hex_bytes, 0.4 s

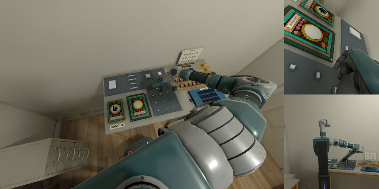R 97 627 385, -3 100 -1, -100 -3 1, 41, tips 15 5 123, 16 78 109, 6 44 74, -10 40 66, -22 39 60. Base. Head -28 60. Camera 667, 0 87 49, 100 0 0

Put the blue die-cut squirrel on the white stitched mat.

54257A7E281781058DA888028097E380F7E37DD7F3806803800800800800800800800800800800800
